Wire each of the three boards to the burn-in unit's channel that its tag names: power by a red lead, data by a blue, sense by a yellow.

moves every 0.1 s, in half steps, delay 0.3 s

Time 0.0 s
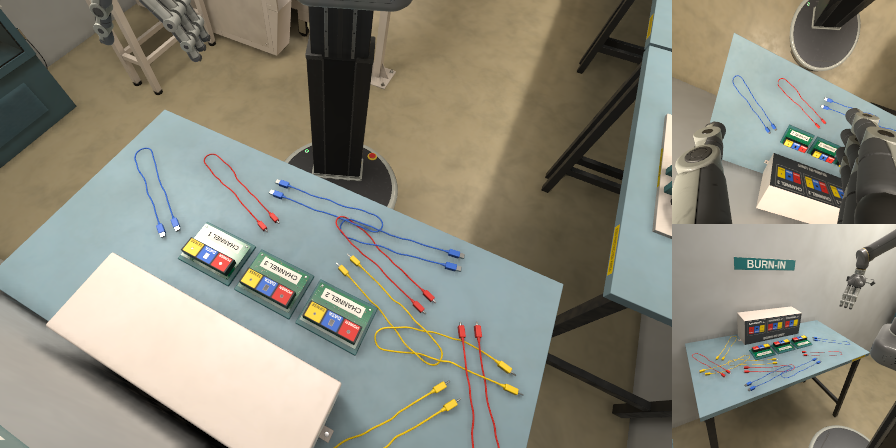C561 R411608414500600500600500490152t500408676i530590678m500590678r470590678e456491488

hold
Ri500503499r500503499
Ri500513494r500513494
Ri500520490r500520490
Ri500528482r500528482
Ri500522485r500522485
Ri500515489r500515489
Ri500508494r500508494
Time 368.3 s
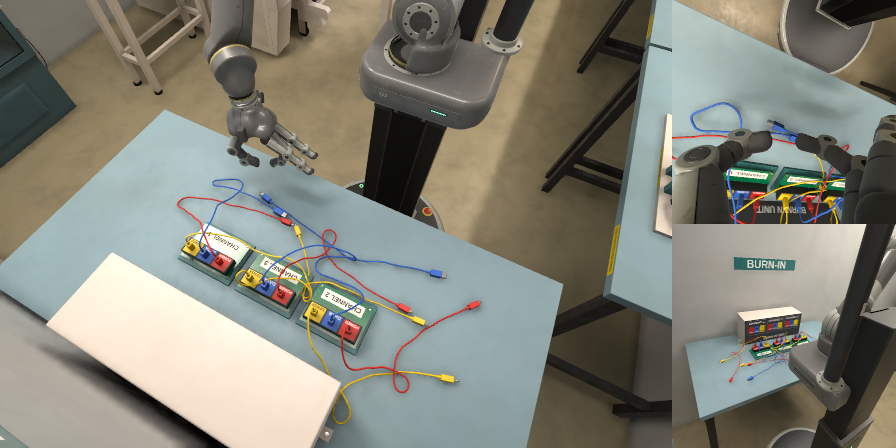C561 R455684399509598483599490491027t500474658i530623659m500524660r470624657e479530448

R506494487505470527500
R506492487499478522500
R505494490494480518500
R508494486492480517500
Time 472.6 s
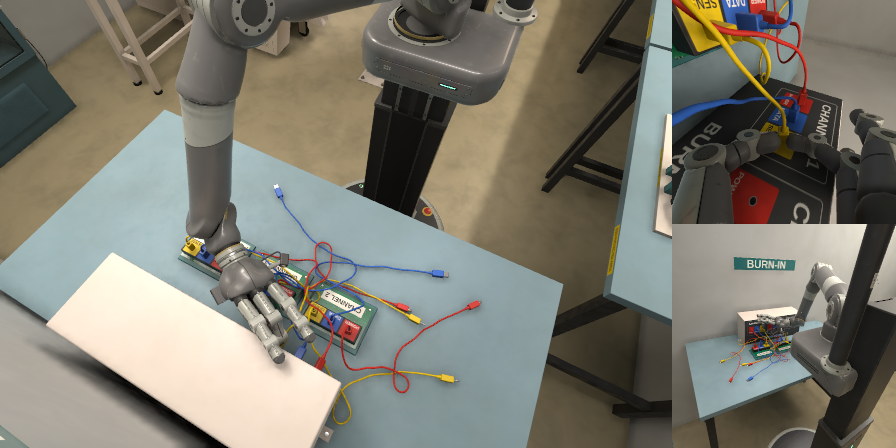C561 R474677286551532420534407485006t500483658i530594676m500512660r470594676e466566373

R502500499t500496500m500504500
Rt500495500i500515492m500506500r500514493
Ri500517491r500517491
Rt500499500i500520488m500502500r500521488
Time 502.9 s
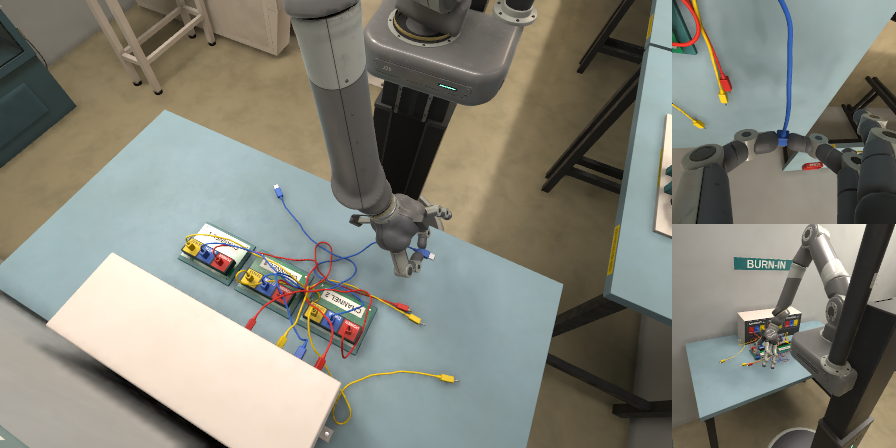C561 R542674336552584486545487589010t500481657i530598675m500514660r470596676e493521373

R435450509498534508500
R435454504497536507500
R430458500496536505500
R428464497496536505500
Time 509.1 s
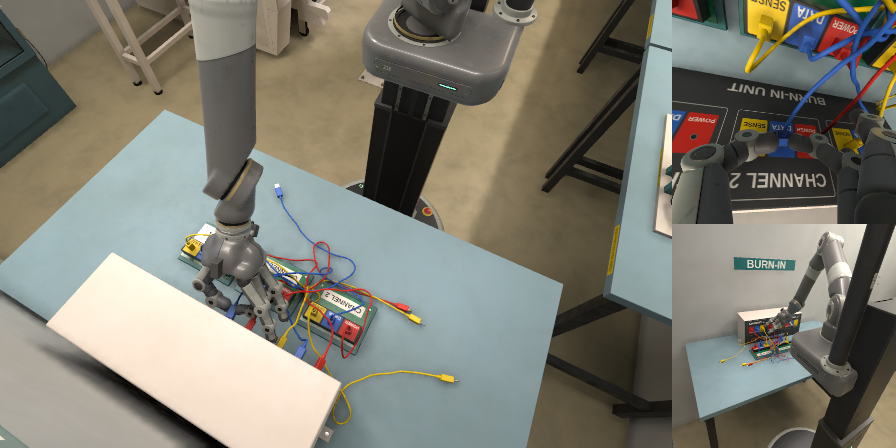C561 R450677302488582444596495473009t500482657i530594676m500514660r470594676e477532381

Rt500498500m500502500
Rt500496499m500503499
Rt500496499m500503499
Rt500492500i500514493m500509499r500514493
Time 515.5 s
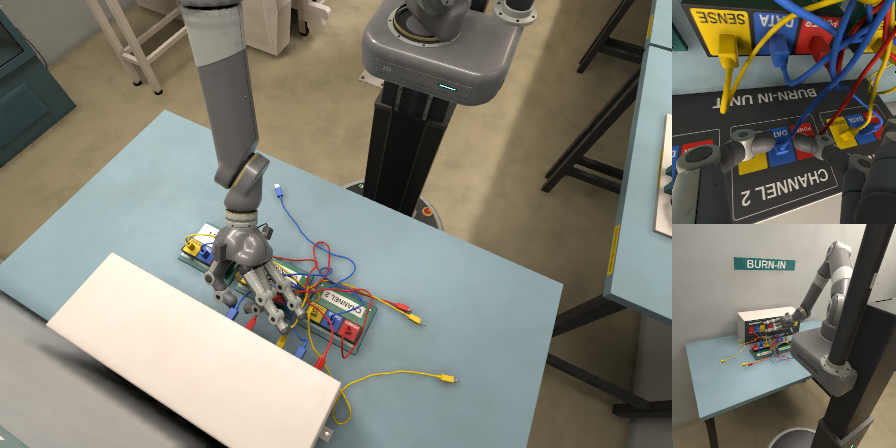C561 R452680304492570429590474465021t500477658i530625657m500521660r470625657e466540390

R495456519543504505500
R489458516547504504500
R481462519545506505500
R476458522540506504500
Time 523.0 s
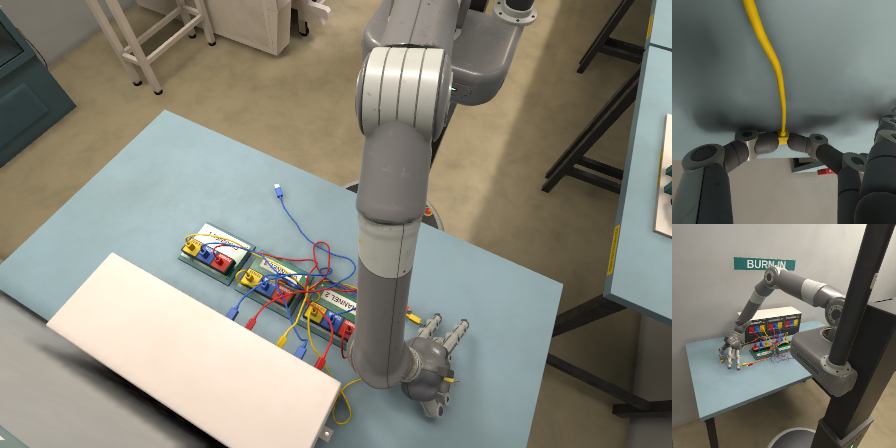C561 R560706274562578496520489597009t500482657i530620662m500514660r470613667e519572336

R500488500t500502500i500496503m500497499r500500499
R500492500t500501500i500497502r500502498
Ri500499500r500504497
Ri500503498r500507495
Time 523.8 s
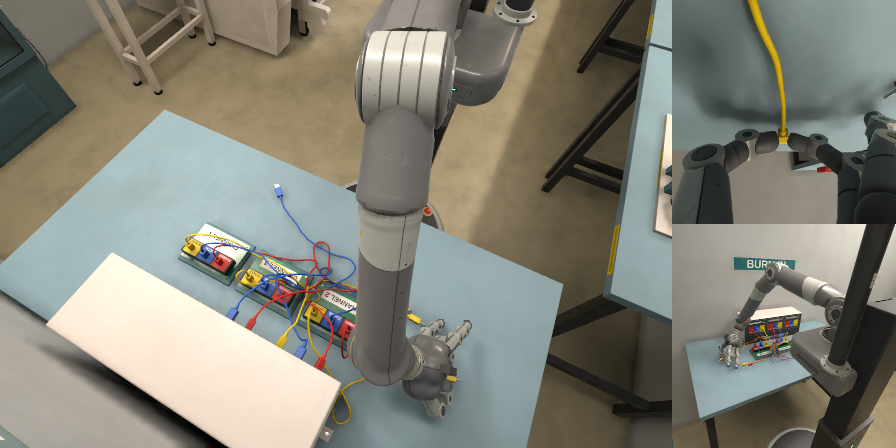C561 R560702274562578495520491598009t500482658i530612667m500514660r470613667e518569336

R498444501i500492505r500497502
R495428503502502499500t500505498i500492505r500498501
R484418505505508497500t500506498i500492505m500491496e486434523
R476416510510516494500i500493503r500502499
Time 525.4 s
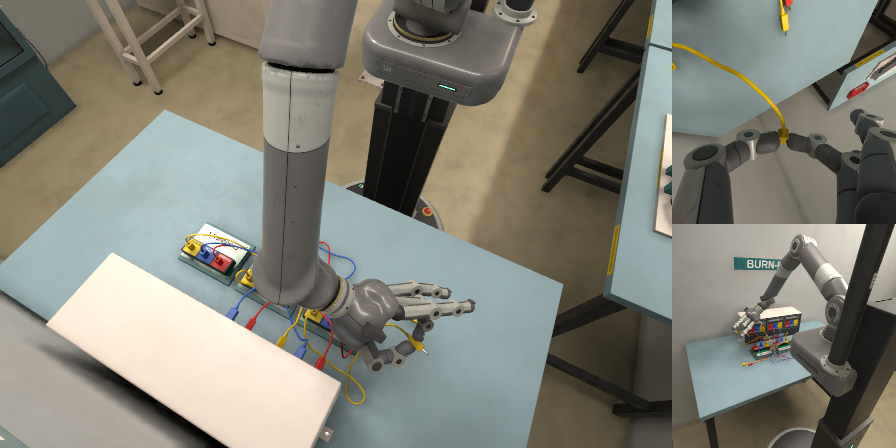C561 R531658285575560474562447558007t500483657i530595676m500513660r470607671e494536360

R429478529509534480500
R427482530509532480500
R425488531509532480500
R424492530507534481500
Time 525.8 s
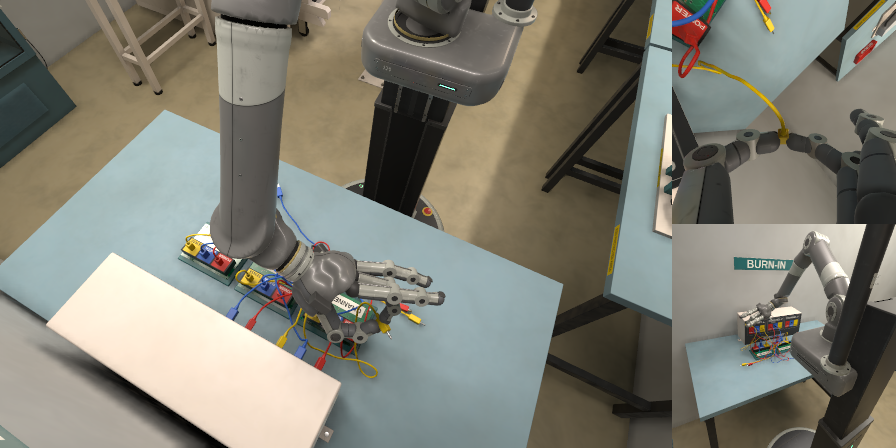C561 R514650292574551457566432533007t500483657i530595676m500513660r470608670e485532371

R424496532506532482500t500510494i500499500m500484491
R422500533504532484500t500511494m500482490
R421502532504530484500t500508495m500487493r500499500
R419502533504530484500t500504497i500499501m500492496
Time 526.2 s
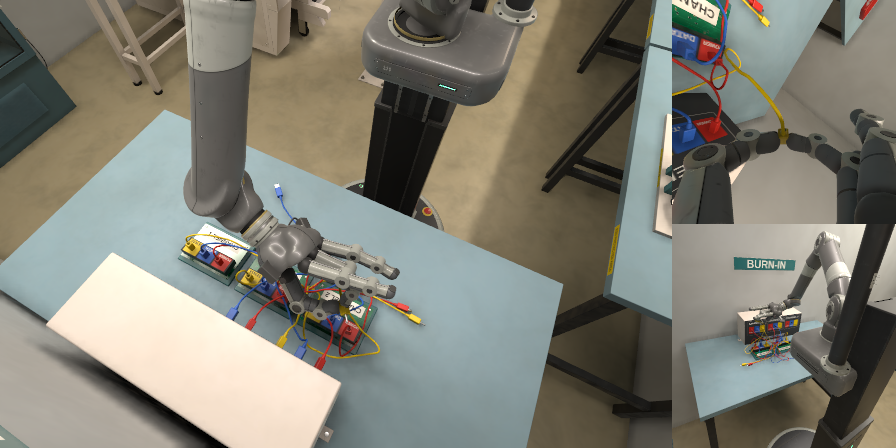C561 R499648297569545443562423514007t500483657i530595676m500513660r470608670e476532381

R419502533502528487500t500506497m500490495
R420502534500526488500t500507496i500501500m500489494r500496502
R418502534500528488500t500507497i500500499m500490495r500494503
R418504534499528487500t500505497m500492496r500493504
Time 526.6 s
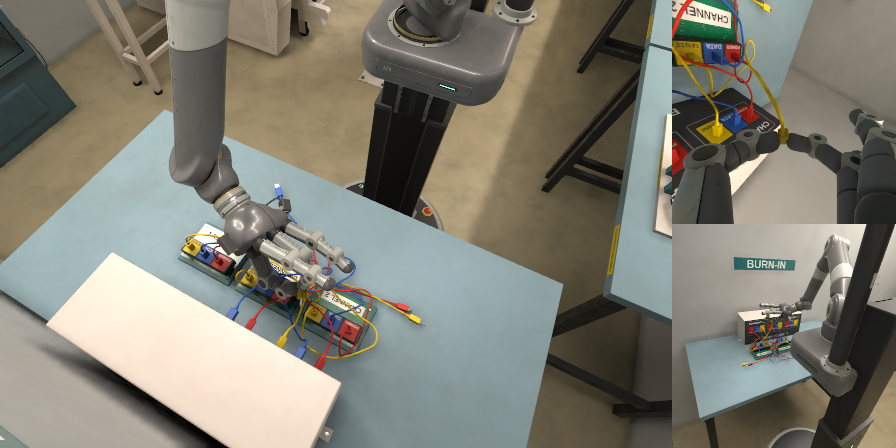C561 R478648305558539428553415497007t500482657i530594677m500513660r470606671e469535391

R420508530498528485500t500506497r500495503
R420516525498526485500i500501500r500496502
R423532519497520488500
R428546509498512492500t500507496m500489494r500499500
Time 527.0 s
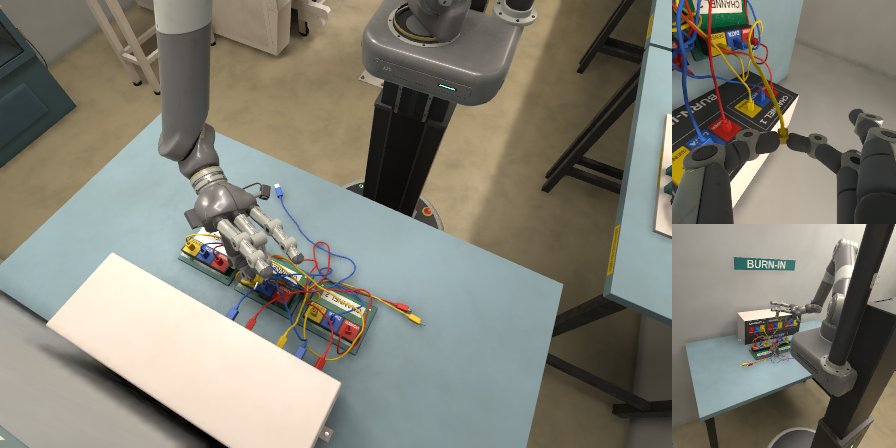C561 R460649312545533417541410487007t500483657i530593676m500513660r470600674e462539401

R450556495t500506497m500491495r500498500
R476556487500502500500t500505497m500492496r500498501
R491544485t500506497m500490495r500497501
R497530490t500507496m500488494
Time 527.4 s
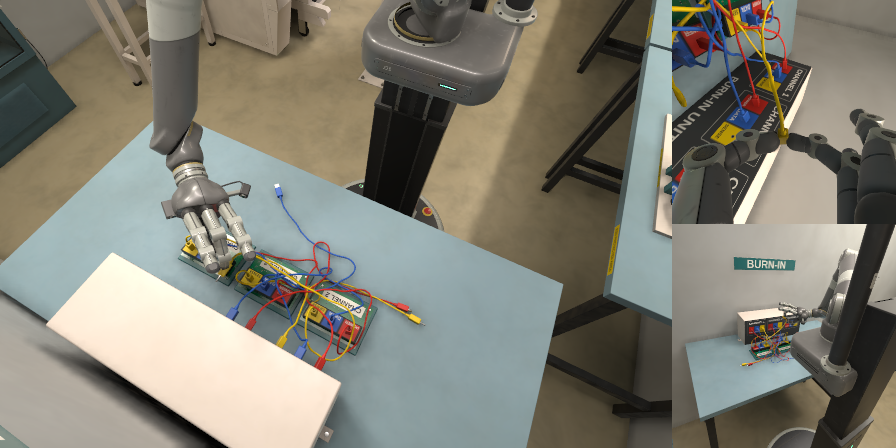C561 R446657315539529412534407485007t500483657i530595676m500513660r470597675e455552404

R498514497m500490495
Rt500505497m500492496
hold
hold
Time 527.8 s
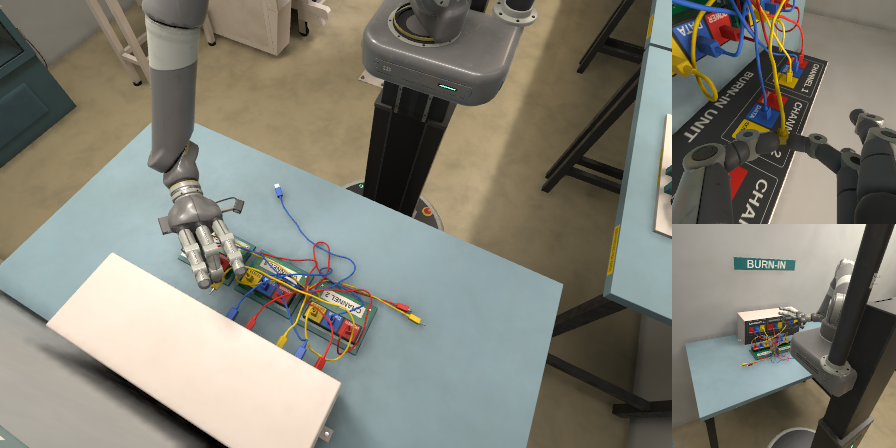C561 R443666312539529412534407485007t500483657i530594676m500513660r470594676e454559402

R500500500
hold
hold
R499512498t500506497i500501500m500491495r500501499
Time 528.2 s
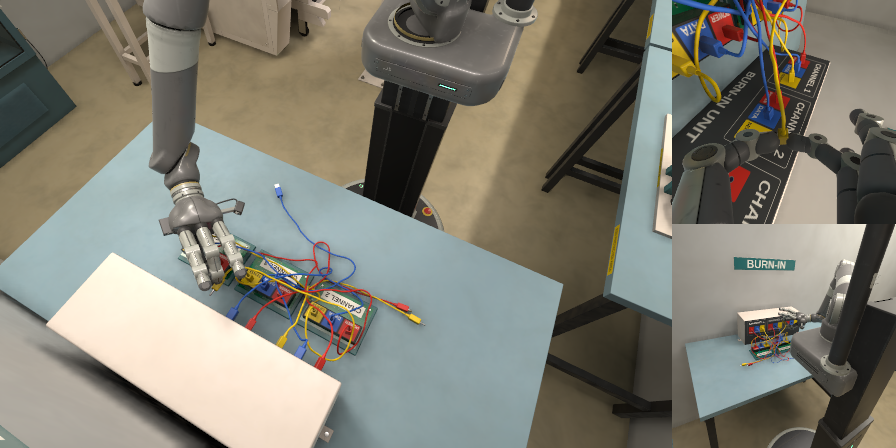C561 R443666312538529412534407484007t500482657i530594676m500513660r470594676e454559402

R498526497t500509496m500487493
R500536496501498497500t500509495m500486492r500501500
R499538494500496496500t500510495i500499500m500485492
R496534493
R494528490
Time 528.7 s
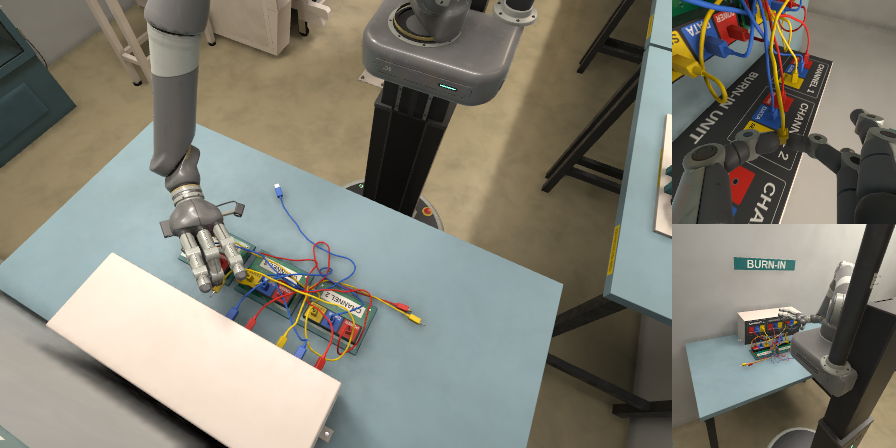C561 R443670312539529412534407484007t500483657i530596676m500513660r470595676e453564401

R494518487500500500500
R494508487
R493500488
R494500490
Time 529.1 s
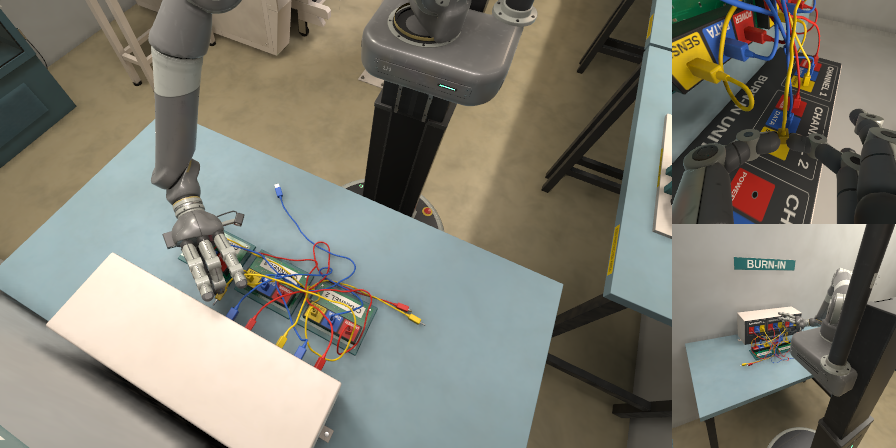C561 R442677310541528413532406485007t500483657i530594676m500513660r470595676e452572399

R495500489
R495500489
R497500490t500510494m500484491
R498500492t500512493m500481489
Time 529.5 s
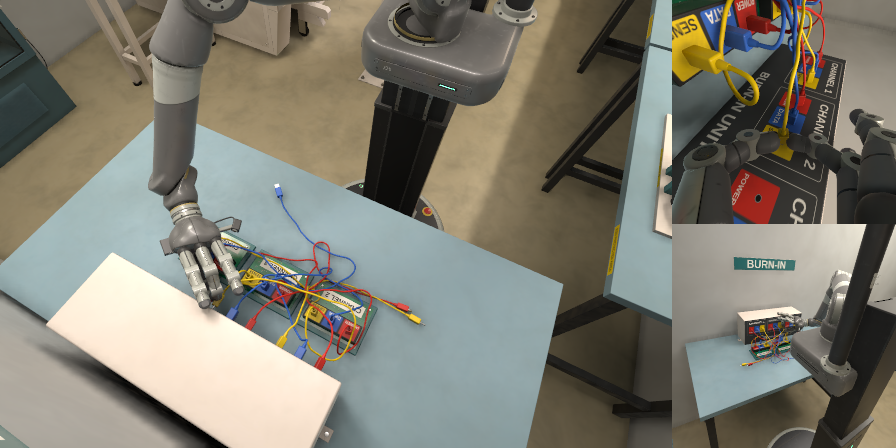C561 R441677307541528413532406485007t500483657i530594676m500513660r470595676e452573398

Rt500514492m500478487
Rt500516491m500475484
R498500492t500518489m500471481
R496500486t500519488m500470479
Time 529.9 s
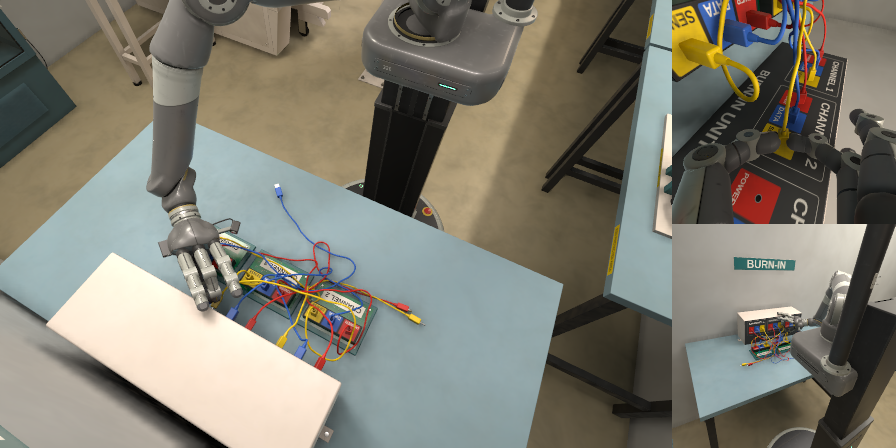C561 R440677307541528413532406485007t500483657i530594676m500513660r470595676e453574398

R494502483r500499500
R494502483
R494502478
R493502476
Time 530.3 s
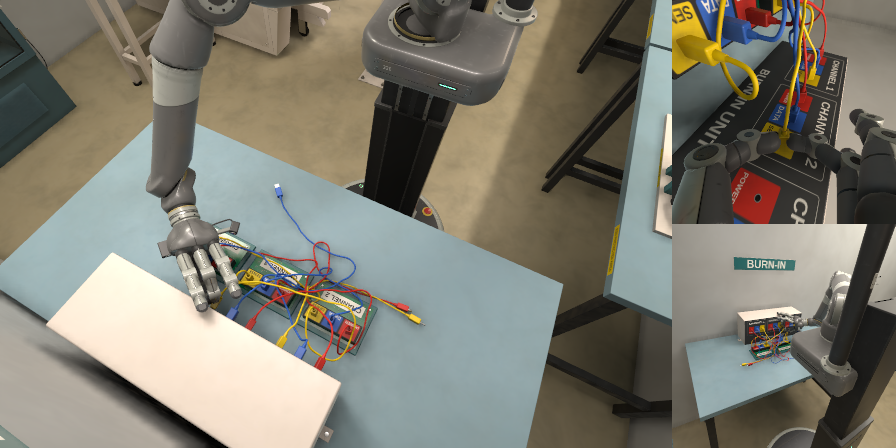C561 R440677306541528413532406485006t500484657i530594676m500513660r470595676e453574397

R494502478
hold
hold
R493502481
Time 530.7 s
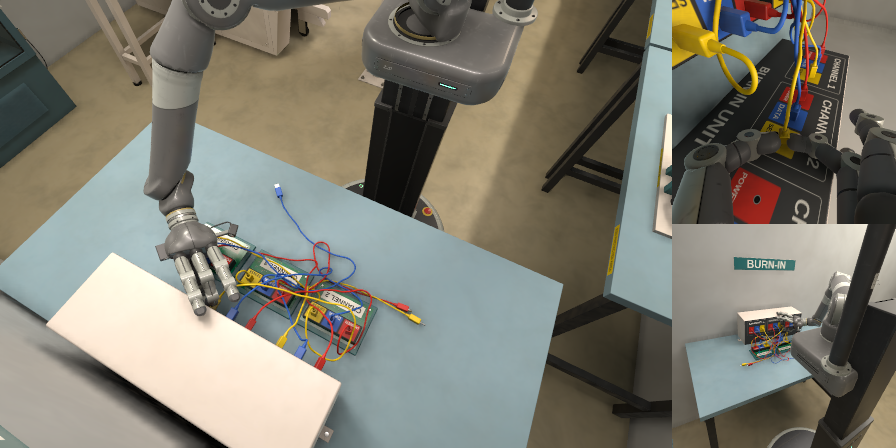C561 R439677304541528413532406486006t500484657i530594676m500514659r470594676e453575397

R494502478
hold
hold
R497500490
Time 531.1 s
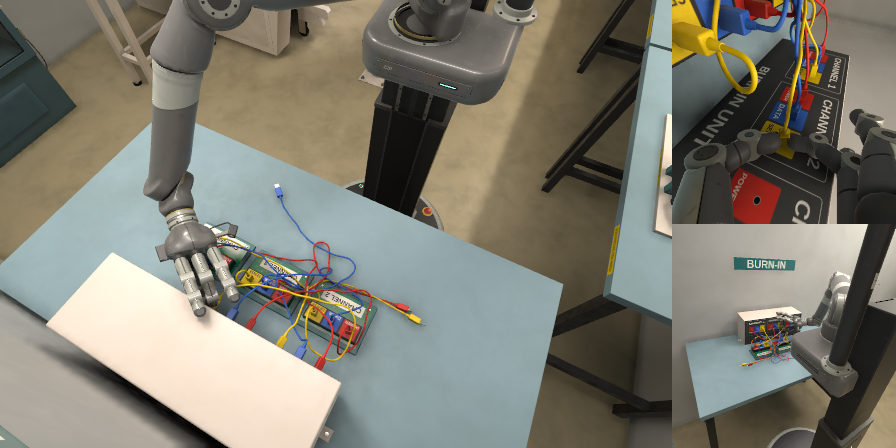C561 R439677304541528413532407485006t500484657i530594676m500514659r470594676e453575396

R500500500t500514492m500476485
R501500502t500505497m500491496
Rt500499500m500500501
R502500499t500498500m500502500
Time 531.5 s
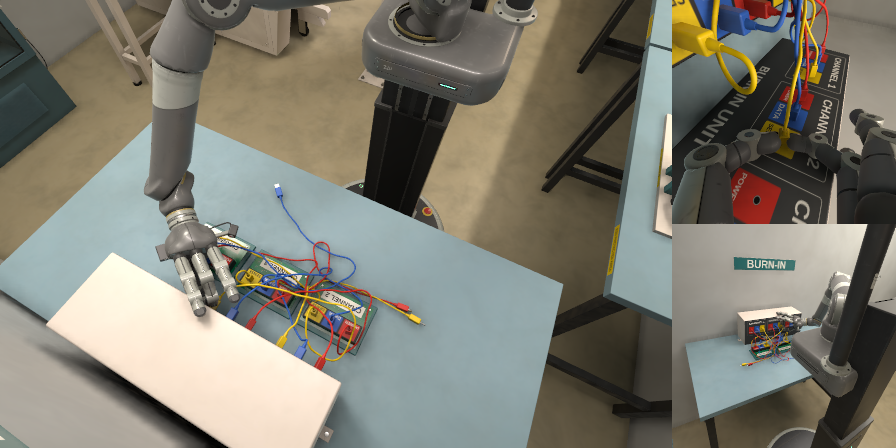C561 R439677304540528413532407485006t500484657i530594676m500513660r470594676e453575397

Rt500497500m500503500
Rt500496499m500504499
hold
Ri500504498m500503500r500504498
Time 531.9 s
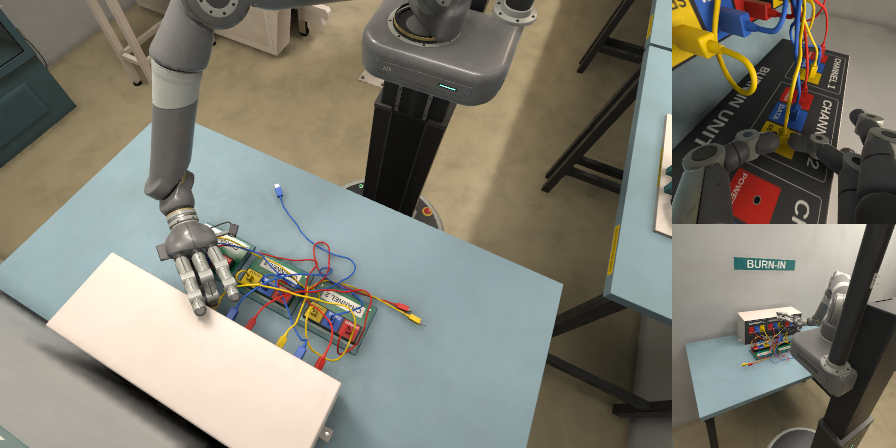C561 R439677304541528413532407485011t500481657i530594676m500516660r470594676e453574397

R499498503t500497501i500515492m500504501r500515492
R490492515t500497501i500520489r500517491
R484482531500498500500i500520488r500516490
R479470543503492498500i500516488m500501500r500515490
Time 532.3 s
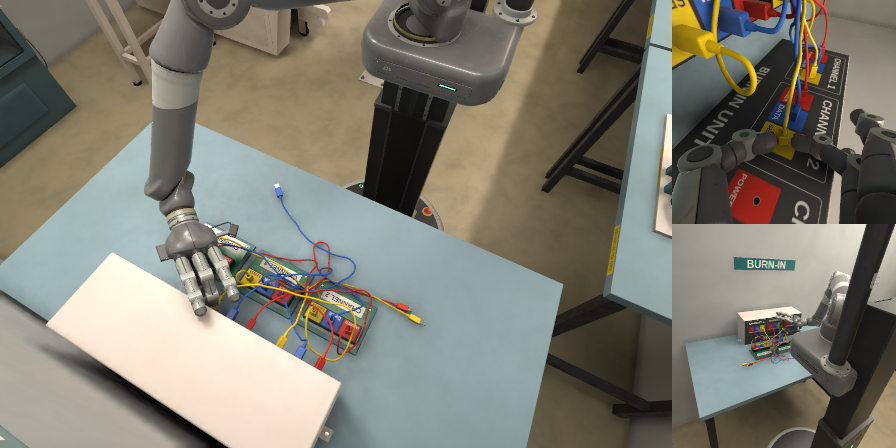C561 R439677305541528413532406485019t500478657i530602672m500520660r470602672e453574397

R482460548507484496500i500511491r500513491
R486452546509480495500i500507494r500509493
R492452540509478495500r500505495
R495458534507482496500r500503497
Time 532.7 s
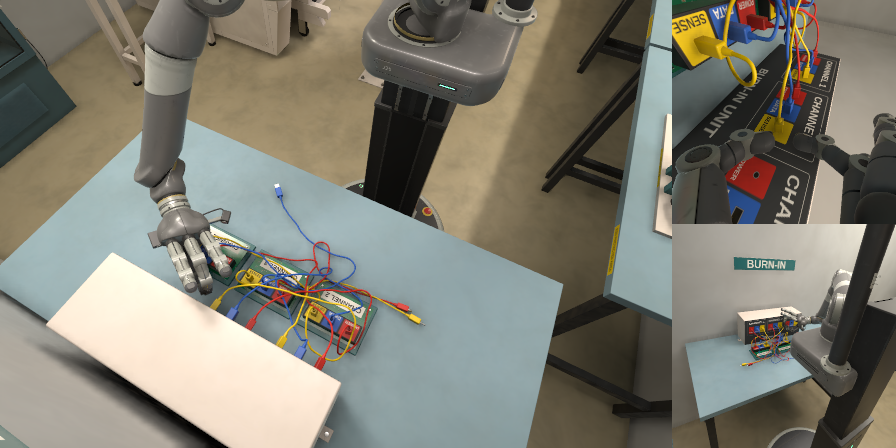C561 R436671313546529416532406485022t500476657i530620660m500521660r470619662e452570401

R497468525503488498500i500501499
R499482514502494499500
hold
hold
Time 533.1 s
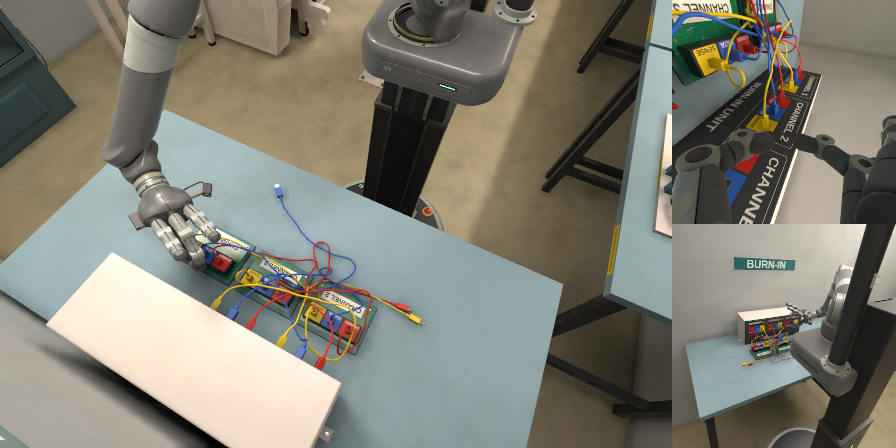C561 R434662321557532424531406484022t500476657i530624657m500522660r470624657e452565403

hold
R503482498503500505500e505472501
R508464498510500513500
R512464488522498529500
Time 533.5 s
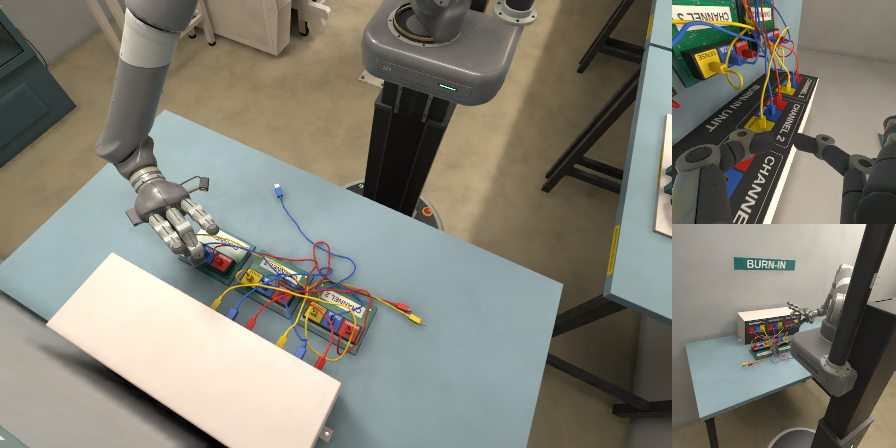C561 R435661322558532425531406484022t500476657i530624657m500522660r470625657e452564403

R517476478531496544500
R521482466537496550500
R524486462542494550500
R524488462540494546500e600418430
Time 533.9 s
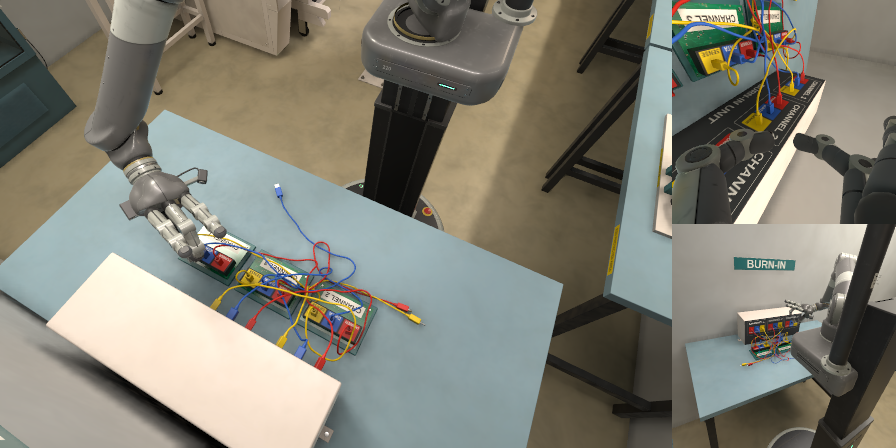C561 R437655319550554432550418471022t500476657i530624657m500522660r470625657e462544395

R523490460538494543500e595438437
R521494466536492539500
R518496468536492537500
R516498472536492537500
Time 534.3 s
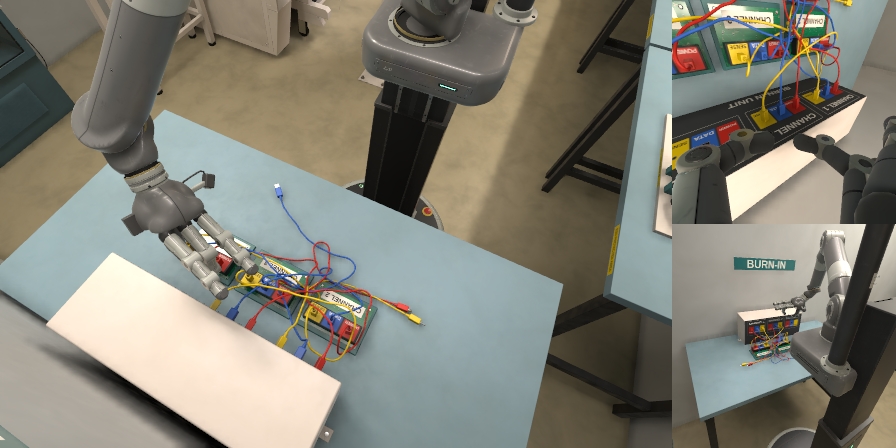C561 R442653311525587457577455454022t500476657i530624657m500522660r470625657e483526380

R513498476534492533500
R510500482531492528500
R507504489524494520500
R505506492516498514500
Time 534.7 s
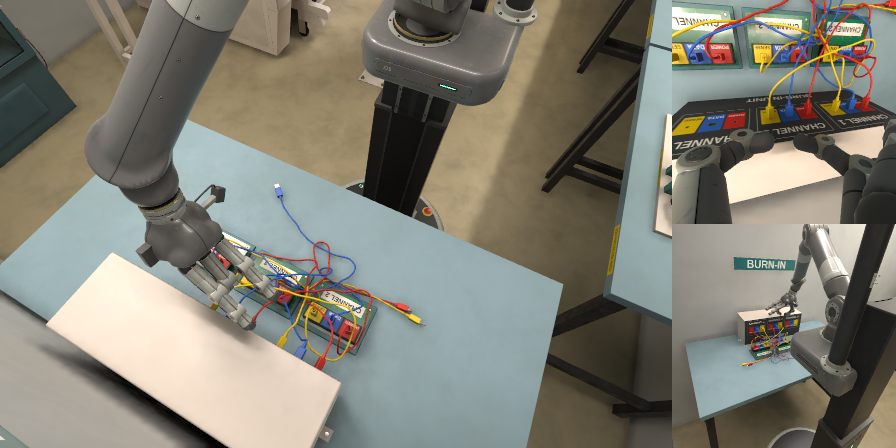C561 R444653306506597478586484452022t500476657i530624657m500522660r470625657e503523365

hold
hold
hold
hold
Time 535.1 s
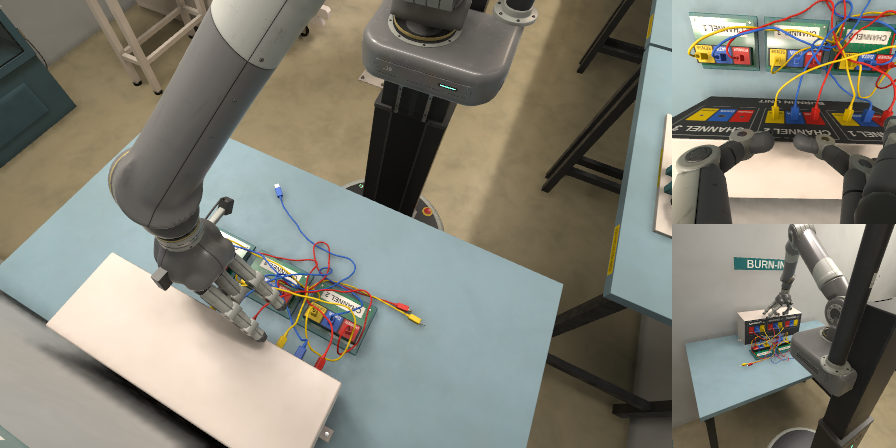C561 R445654305495599490588500453022t500476657i530624657m500522660r470625657e512525358

hold
R514492508500508500500t500498500m500502500
R529488517499518498500
R549496527498530497500
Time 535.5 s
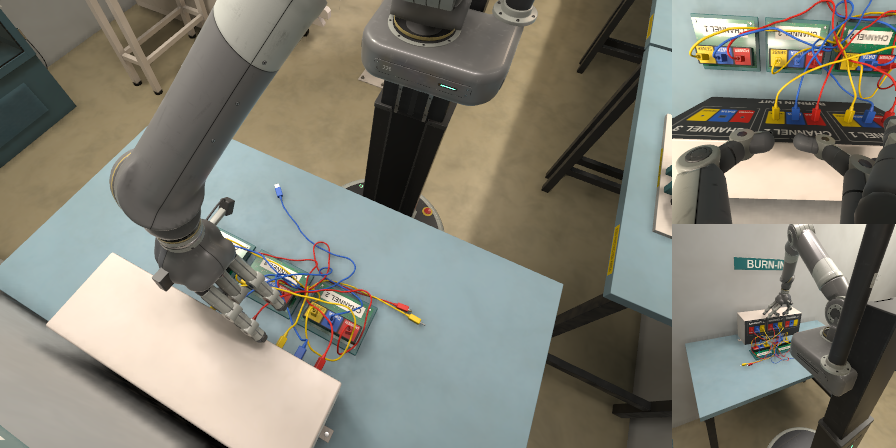C561 R445654305495599490588500453022t500476657i530624657m500522660r470625657e512525358

R566508535497540495500
R580518543500540496500
R589524547503536493500e546474510
R594526551506530494500e543478509
